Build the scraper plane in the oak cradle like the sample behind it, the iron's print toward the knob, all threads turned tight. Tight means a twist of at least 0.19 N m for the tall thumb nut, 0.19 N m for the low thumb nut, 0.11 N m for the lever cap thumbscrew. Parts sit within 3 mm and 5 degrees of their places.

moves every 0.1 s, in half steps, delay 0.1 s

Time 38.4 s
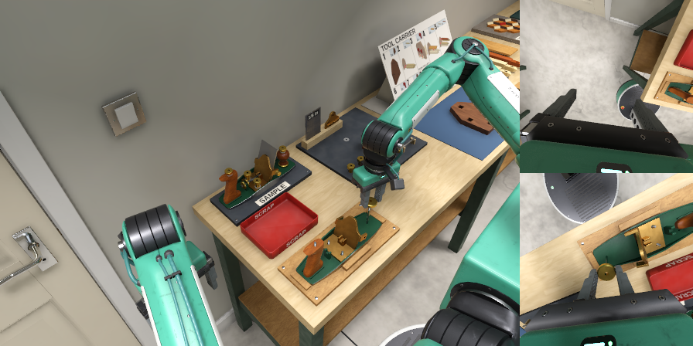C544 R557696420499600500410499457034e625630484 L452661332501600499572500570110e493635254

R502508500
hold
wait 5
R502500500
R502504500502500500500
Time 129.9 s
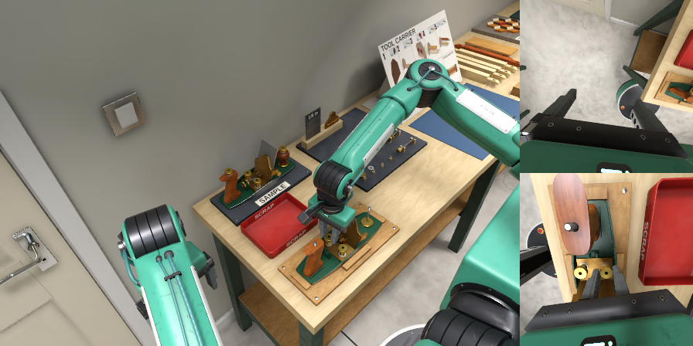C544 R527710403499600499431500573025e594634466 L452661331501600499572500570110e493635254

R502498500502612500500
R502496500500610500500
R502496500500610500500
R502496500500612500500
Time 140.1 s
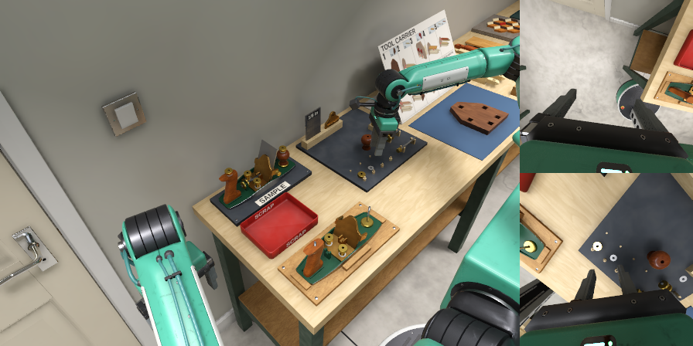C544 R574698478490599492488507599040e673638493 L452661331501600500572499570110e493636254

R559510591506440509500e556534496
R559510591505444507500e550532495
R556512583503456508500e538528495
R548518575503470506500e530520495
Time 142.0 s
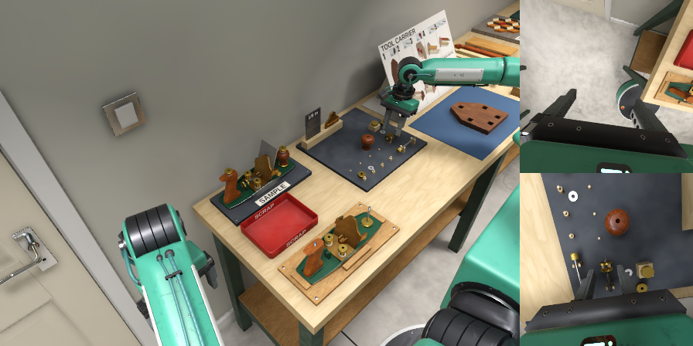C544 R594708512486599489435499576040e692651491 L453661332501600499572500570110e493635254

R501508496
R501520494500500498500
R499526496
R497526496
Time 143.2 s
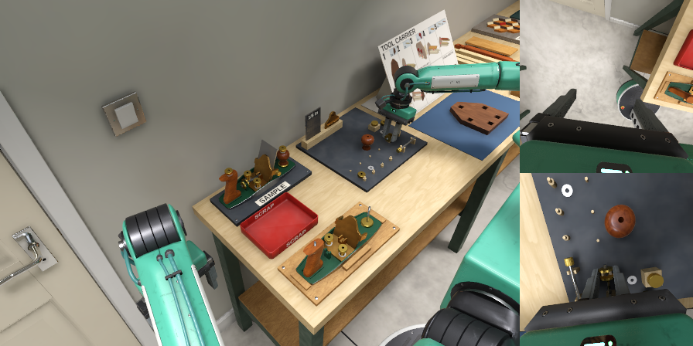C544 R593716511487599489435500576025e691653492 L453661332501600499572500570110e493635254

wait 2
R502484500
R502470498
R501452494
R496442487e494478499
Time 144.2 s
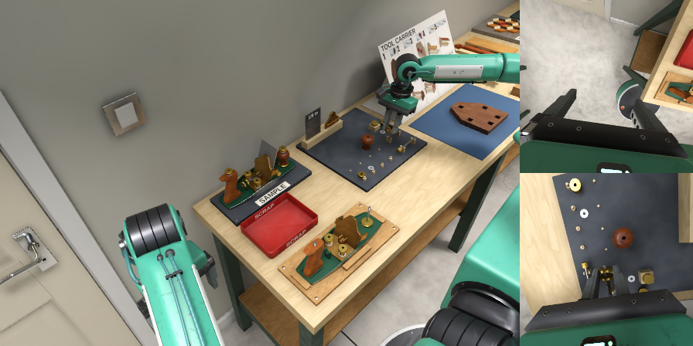C544 R589701504487599490435500576025e689647491 L453661332501600499572500570110e493635254

R447476408
R447482406e444472506
R447484406
R447486406
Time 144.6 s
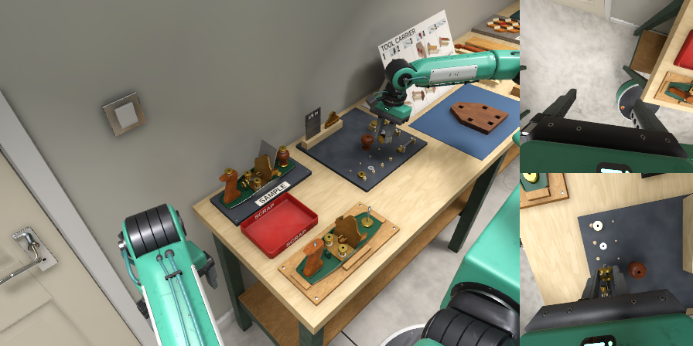C544 R578696484487599490435500576025e679642493 L453661332501600499572500570110e493635254

R449488408
R449488408e426472497
R447488406e419466492
R447486406
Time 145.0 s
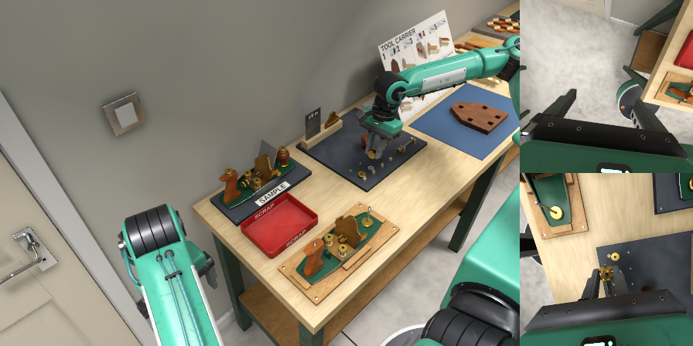C544 R564693461487599489435500576025e659634492 L452661332501600499572500570110e493635254

R447486408
R449488408
R449488408e410472473
R447488408e411470467
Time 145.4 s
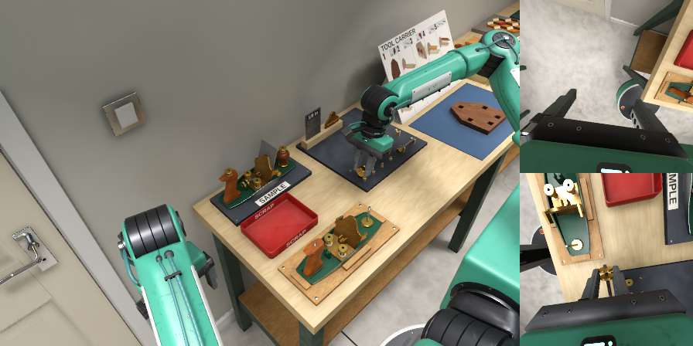C544 R554691443487599489435500576025e645630490 L452661331501600499572500570110e493635254

R447486408
R447488408
R447488408
R449490408
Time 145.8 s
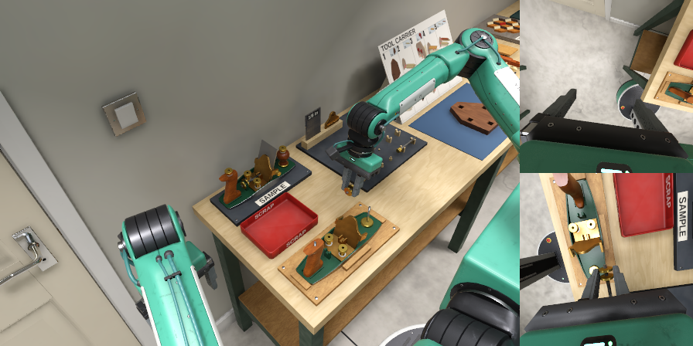C544 R541689422487599489435500576025e625624481 L452661331501600499572500570110e493635254

R450492412500500502500e419482443
R452496415
R461502428
R469508443
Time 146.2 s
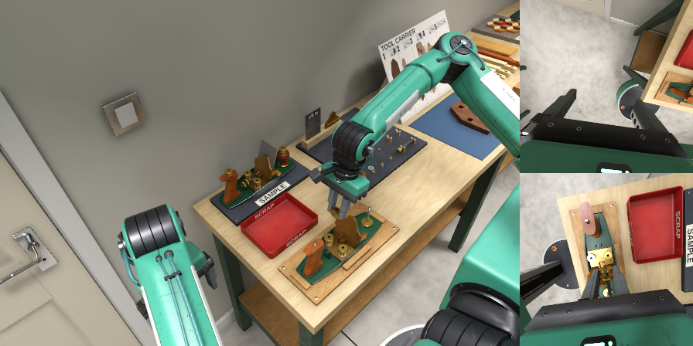C544 R529688400487599489435500576025e604620467 L452661331501600499572500570110e493635254

R481518465
R491530483
R499548494
R504560497
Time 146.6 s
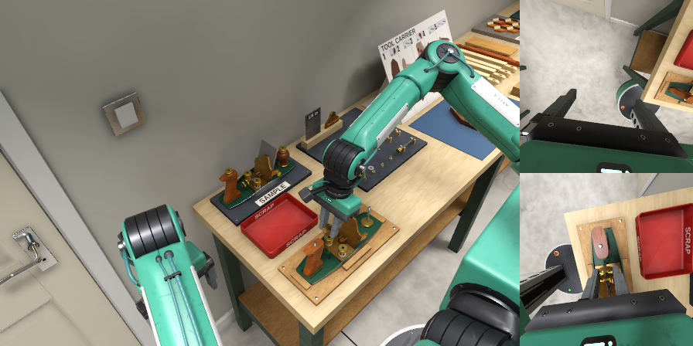C544 R525692393487599489435500576025e599622464 L452661331501600499572500570110e493635254

R504560499
R502550500
R504534499
R504518499e493504497
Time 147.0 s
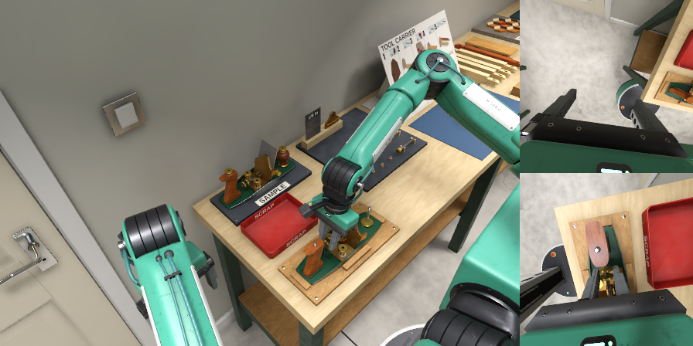C544 R525705393487598489435500576025e596627464 L452661331501600499572500570110e493635254

hold
hold
hold
hold
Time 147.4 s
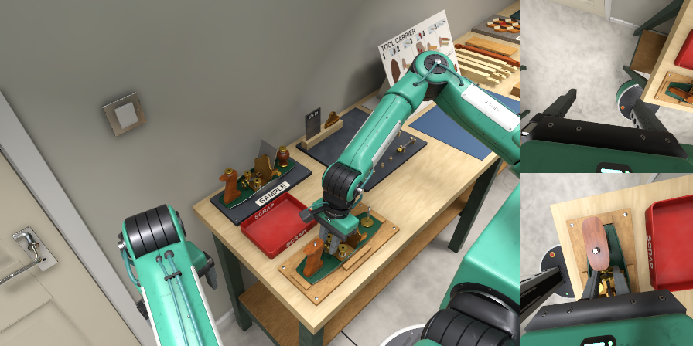C544 R525707393487598489434500576025e595628464 L452661331501600499572500570110e493635254

hold
hold
R504498501
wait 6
R504500499
R506502499500502502500
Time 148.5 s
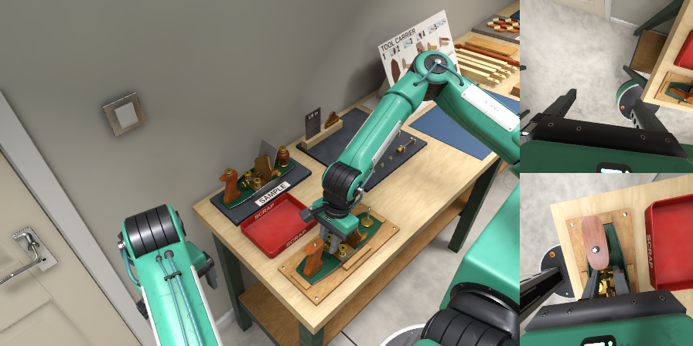C544 R525708393487598489434500576025e596628464 L452661331501600499572500570110e493635254

R504506499
R502510500
R502516500
R502520500
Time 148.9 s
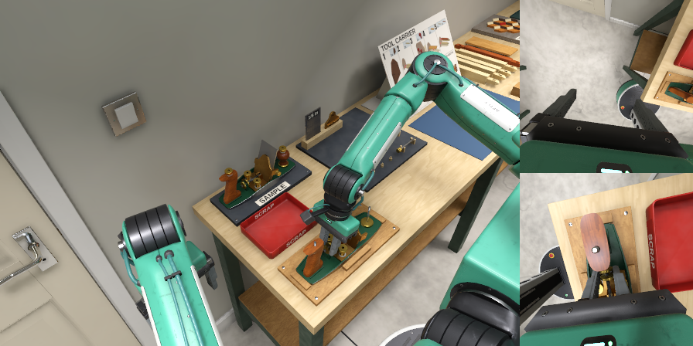C544 R525710393486598489435499576025e595628464 L452661331501600499572500570110e493635254

R504518499
R504514499
hold
hold
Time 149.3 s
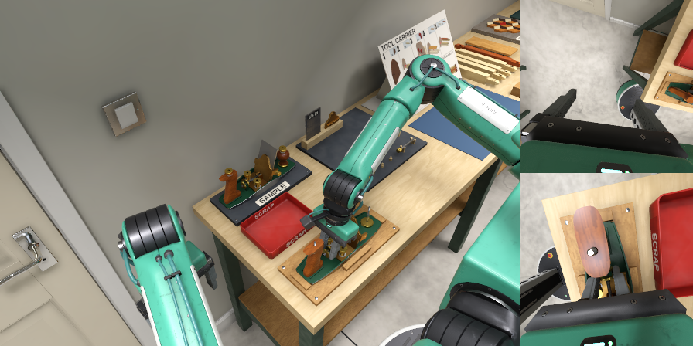C544 R525713393486598489435499576025e594630464 L452661331501600499572500570110e493635254

hold
R502498500498500500510
hold
hold
hold
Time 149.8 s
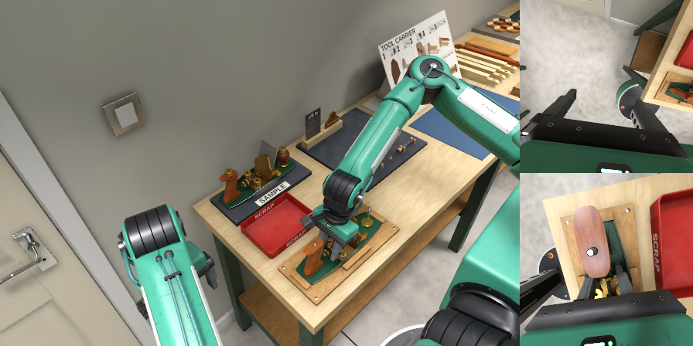C544 R525713393486598488435499576035e594631464 L452661331501600499572500570110e493635254

R504492501
R507480503
R509460504
R512440508
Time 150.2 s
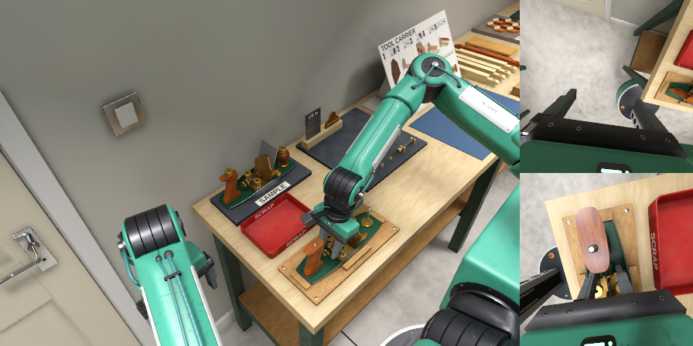C544 R526709394486598488435499576035e596629465 L452661331501600499572500570110e493635254

R518428519502496500500
R526424534504490499500
R538438554504482499493
R546460575506474499500e565494543
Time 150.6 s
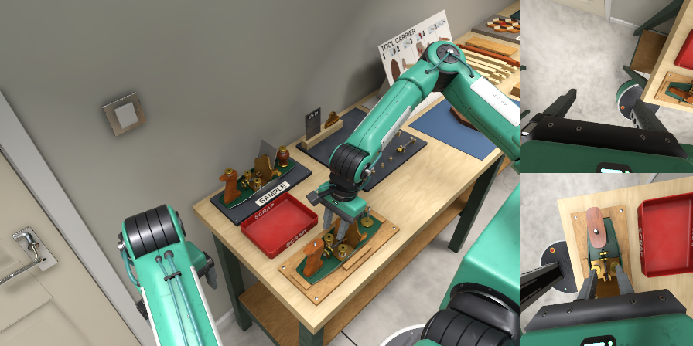C544 R530696399486599490431498572032e602624468 L452661331501600500572500570110e493635254

R552482588508468499500e570506548
R553498592508464499500e570516548
R553508592508464497500
R551512592508466497500
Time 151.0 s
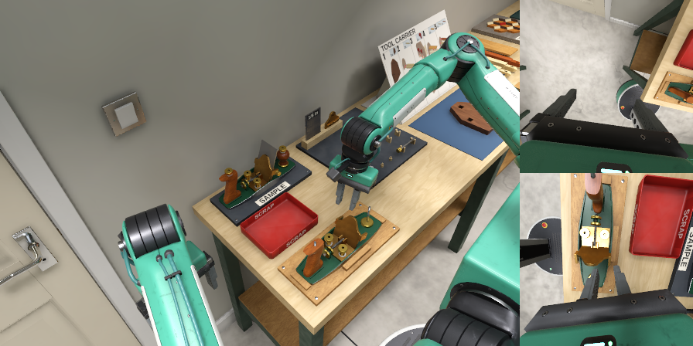C544 R542693421490599492414495550028e622626481 L452661331501600499572500570110e493635254

R551512592508466497500
R553512592508464497500
R553512592506464497500e572524530
R551512592506464497500e569522524
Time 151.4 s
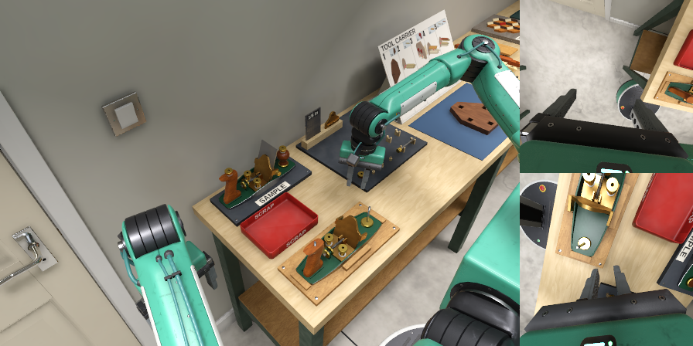C544 R551696439493600495404495529028e634631488 L452661331501600500572500570110e493635254

R551510592508464497500e567524521
R551510592506464497500e568524518
R553514592506466497500e566526515
R553520590506466497500e561528511
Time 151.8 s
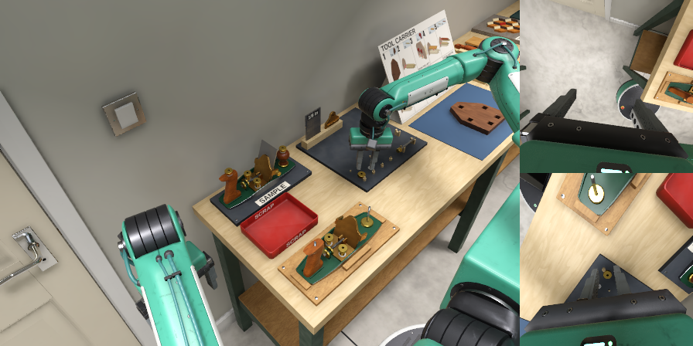C544 R562698460496600497400497502028e650636492 L452661331501600500572500570110e493635254

R545530581504472497500e552528509
R537540569504480497500
R527546548504488497500
R514546524502494498500
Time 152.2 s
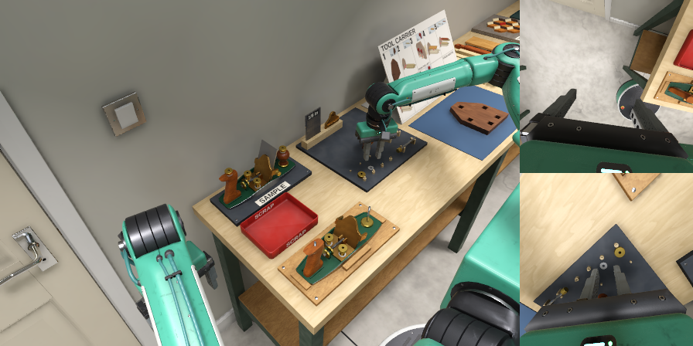C544 R571707477499600500402499482028e663644495 L453661332501600499572500570110e493635254

R506536509
R502524502
R502512500
hold
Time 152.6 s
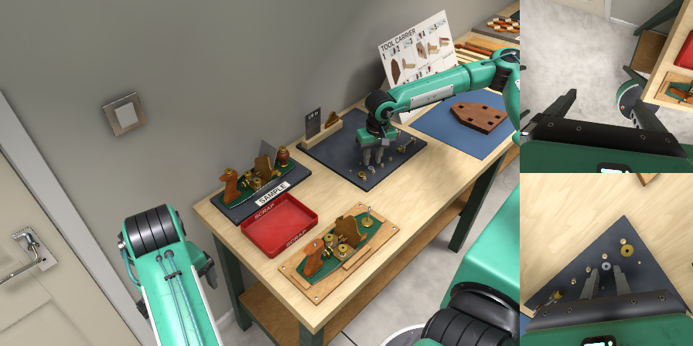C544 R571713478500600500402500482028e663646495 L452661331501600499572500570110e493635254

hold
hold
R504512499
R504526501
R502528502
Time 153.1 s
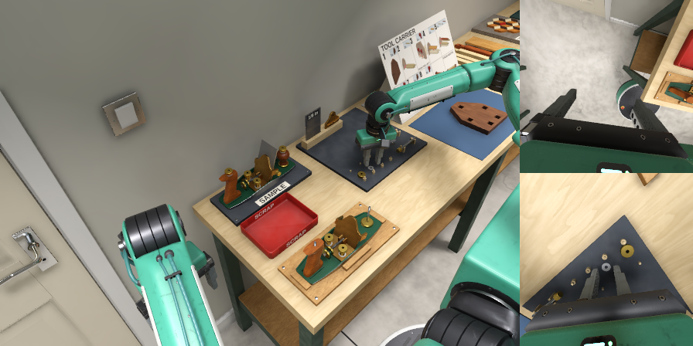C544 R571715478500600500402500482028e663647496 L452661331501600499572500570110e493635254

R502520500
R502510500
hold
R502500500500500502472
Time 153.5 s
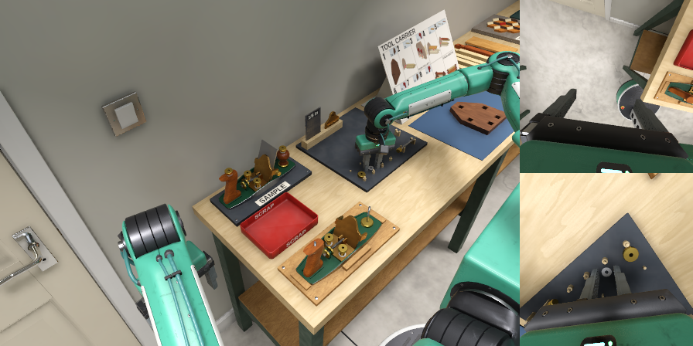C544 R572719478500600500402500482028e663649496 L452661331501600499572500570110e493635254

hold
hold
hold
hold
hold
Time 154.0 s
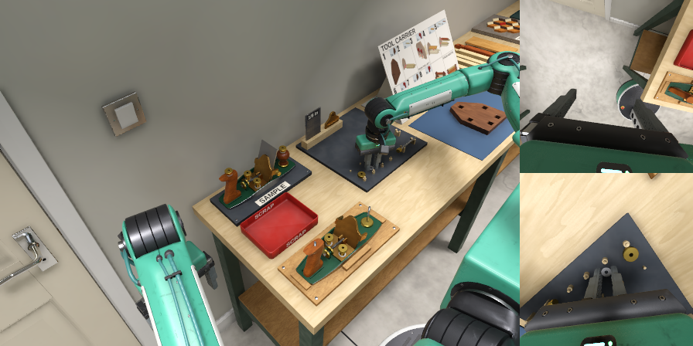C544 R572719478499600500402499482018e663649496 L452661331501600499572500570110e493635254

R502488500
R502472498e495484497
R499454492e493474495
R493444481500498500500
R478442457500496500500
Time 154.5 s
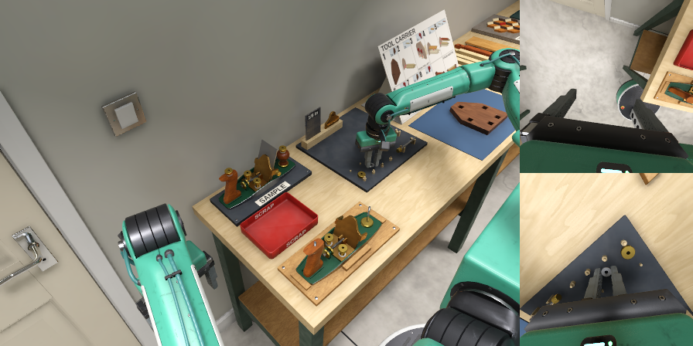C544 R571714478499600500402499482018e663646495 L452661332501600499572500570110e493635254

R464446437500496500500
R454454423500494500500
R451462417500494500500e424468485
R452466415500492500500e422468482
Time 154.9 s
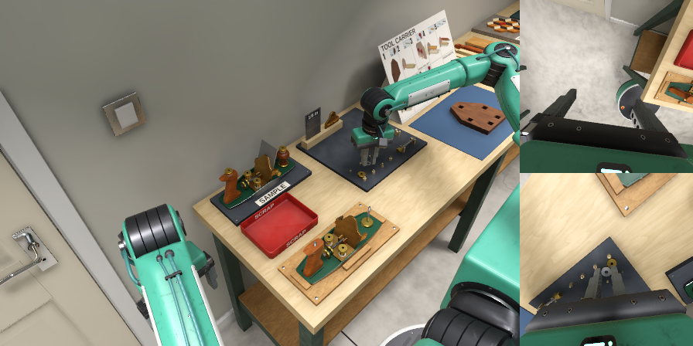C544 R564703465499600501402499478018e653640494 L452661331501600499572500570110e493635254

R452470413498492500500e421474480
R450474413498492500500
R450476413500492500500
R450476413500492500500
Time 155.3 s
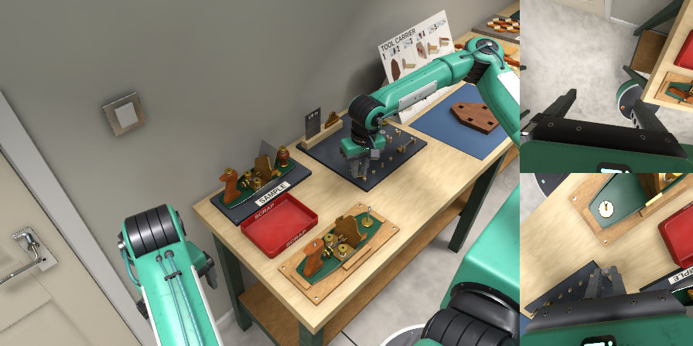C544 R551696444500600500404500472018e631632487 L452661331501600499572500570110e493635254

R450476413500492502500e420480462
R450476413498492502500e421478455
R450476413498492500500
R450476415500492500500
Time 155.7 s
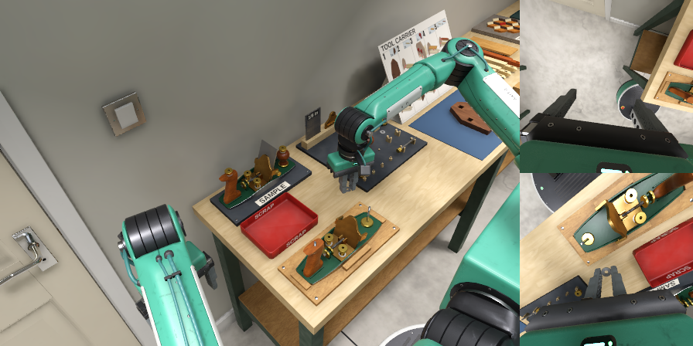C544 R541691427500600500406500467018e618629480 L452661331501600499572500570110e493635254

R450478415500492502500
R450478413500492502500
R450478413498492500500e429488433
R452482415498494500500
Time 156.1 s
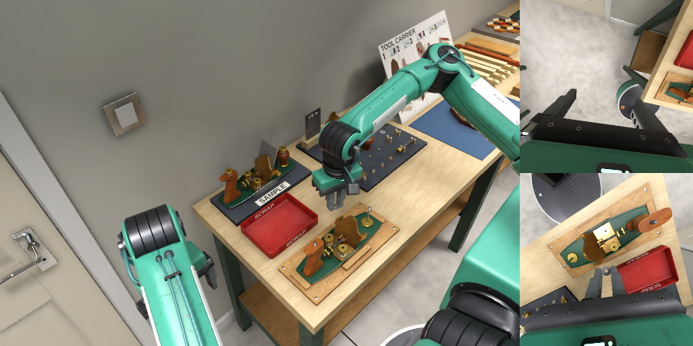C544 R529687408500600500408500461017e601626468 L452661331501600499572500570110e493635254

R455486421500494502500
R461492432500496502500
R470498444
R481510463
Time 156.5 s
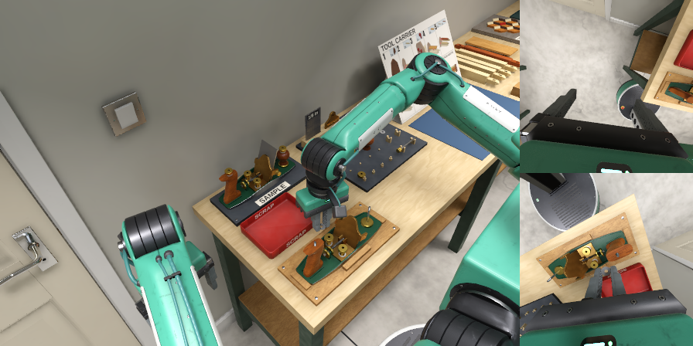C544 R518684389500600500410500457017e587625452 L452661331501600499572500570110e493635254

R490518479
R497518492
R502512500
R504506499
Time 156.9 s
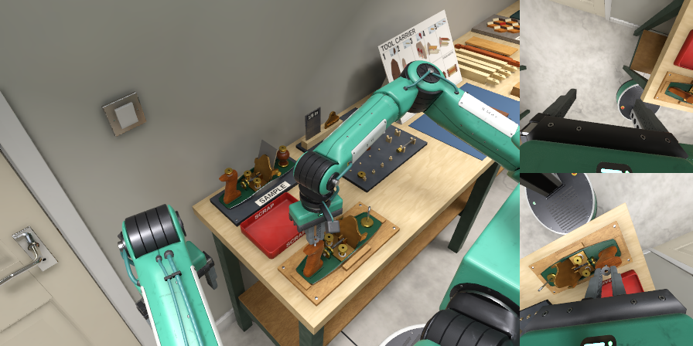C544 R516687385500600500410500457017e584626450 L452661331501600499572500570110e493635254

hold
hold
hold
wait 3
R503500504
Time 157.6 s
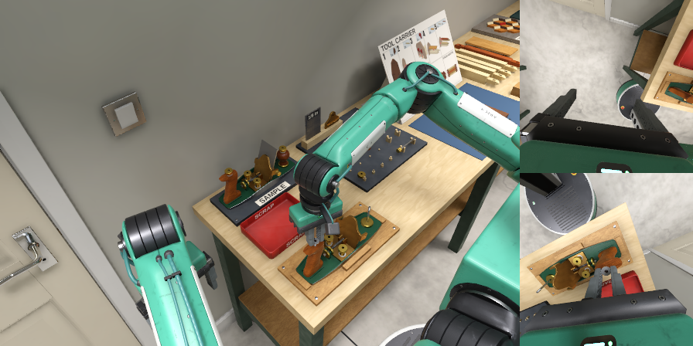C544 R516688385499600500410499457017e584627450 L452661331501600499572500570110e493635254

R503504506
R503510504
R502514502
R504518499
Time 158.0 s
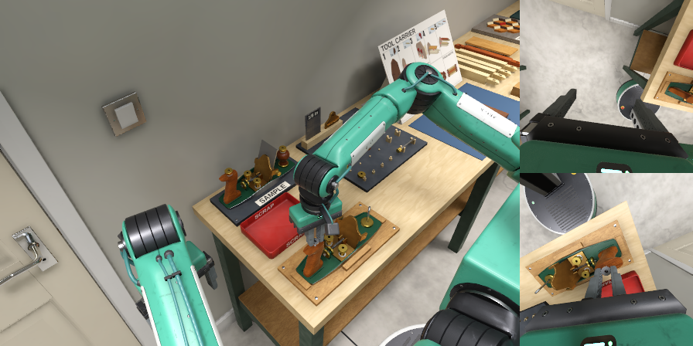C544 R516690386499600500410499457017e584627450 L452661331501600499572500570110e493635254

R504516499
R502508502
R502502502
hold
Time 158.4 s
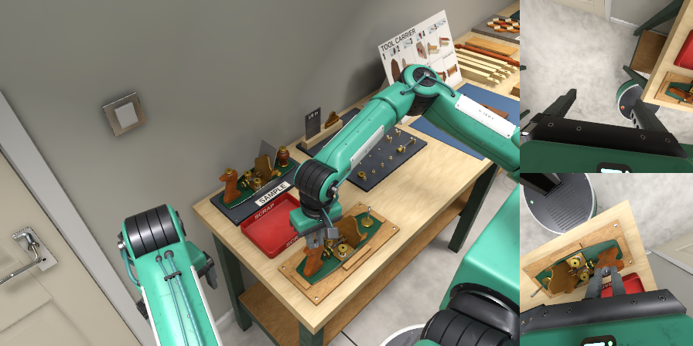C544 R516693386500600500410499457017e584629451 L452661331501600499572500570110e493635254

hold
R502498500500500500510
hold
hold
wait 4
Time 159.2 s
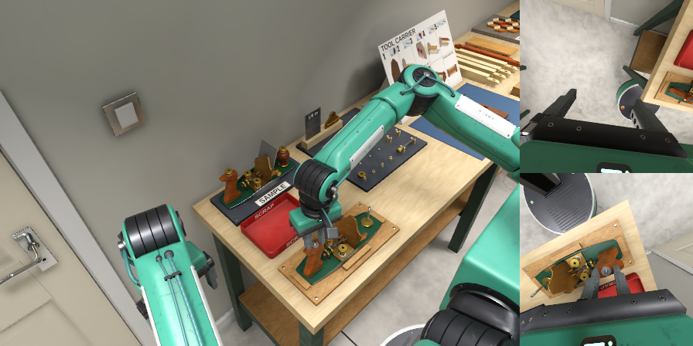C544 R516693386500600500410499457027e584629451 L452661331501600499572500570110e493635254

hold
R504492499
R504478499
R507464507
R514458520
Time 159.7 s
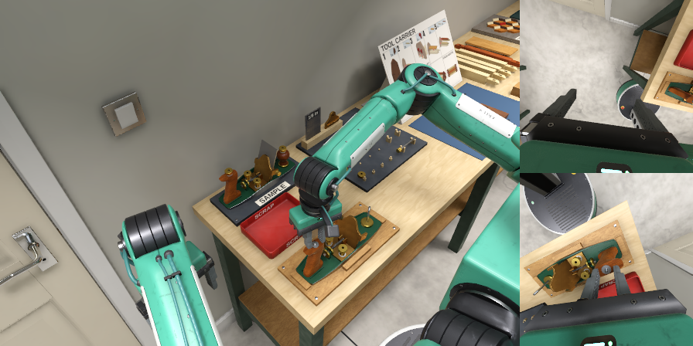C544 R516690386500600500410499457027e584628451 L452661331501600499572500570110e493635254

R526462542500498500509e531478527
R541476568500496500500
R552492586500492500500
R555506594500490500500
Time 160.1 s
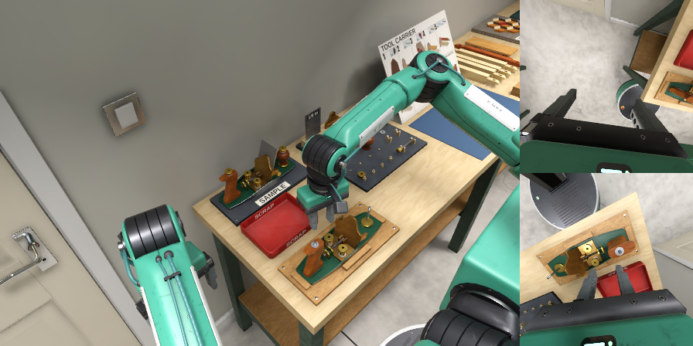C544 R523684400499600500411499454036e595625461 L452661331501600500572500570110e493635254

R555514594500490500500
R555518594500492500500
R555520592502492500500e571518558
R557522591502490500500e575518554
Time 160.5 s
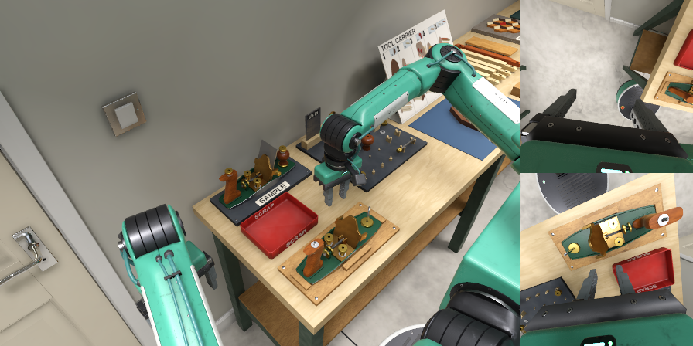C544 R533687418499600500414499449036e607628473 L452661331501600500572500570110e493635254

R557522593500490500500e576526551
R555522594500490498500e578528547
R553524592500490500500e576526539
R553526590500490500500
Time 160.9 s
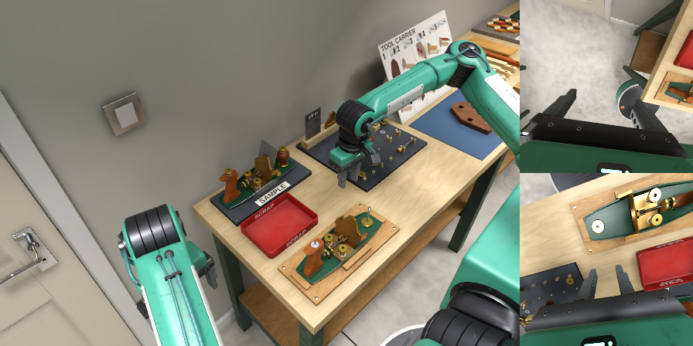C544 R546693441499600500419499442036e629634487 L452661332501600499572500570110e493635254

R555528590500490500500
R555532590502492500500
R550538585502492500500
R544544573500494500500e555528514
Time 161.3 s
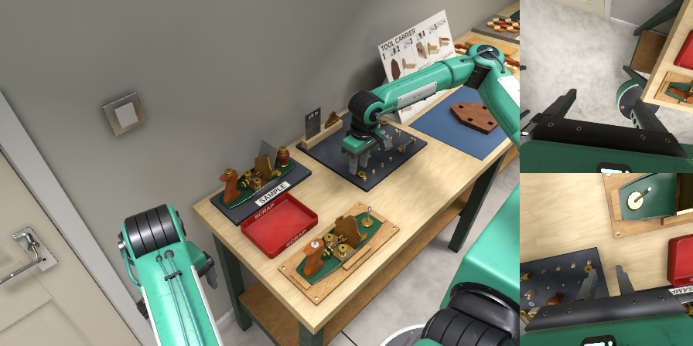C544 R556699458499600500422499437036e642640492 L452661331501600500572500570110e493635254

R532548553500496500500
R520548531
R511538514
R505524505
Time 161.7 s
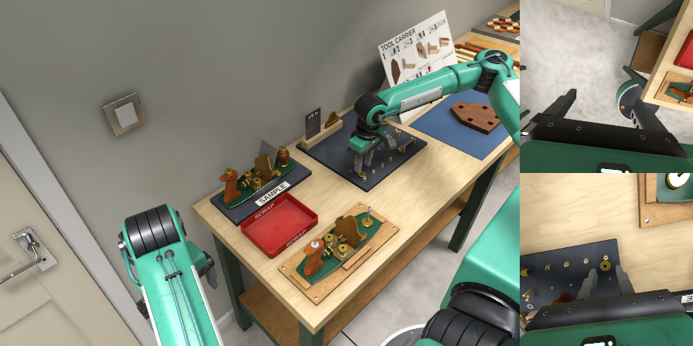C544 R562710469499600500424499435036e652646495 L452661331501600499572500570110e493636254

R502512500
hold
hold
hold
R502512500
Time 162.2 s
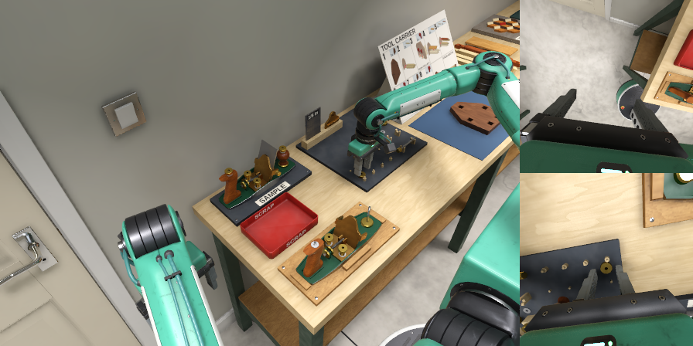C544 R562712469499600500424500435036e652648495 L452661331501600499572500570110e493636254

R502524502
R502526502
R502518500
R504508499
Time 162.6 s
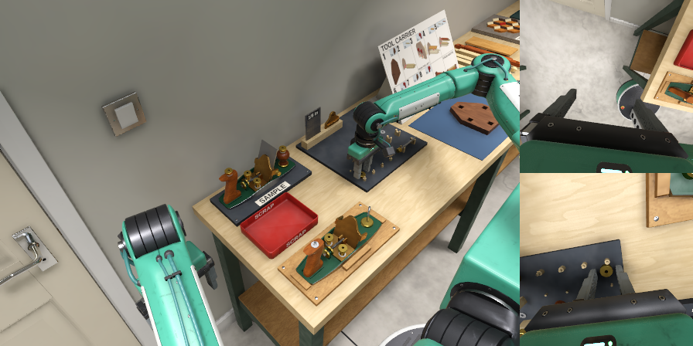C544 R562716469499600500424500435036e651650496 L452661331501600499572500570110e493636254

hold
hold
R502500500502500500464
hold
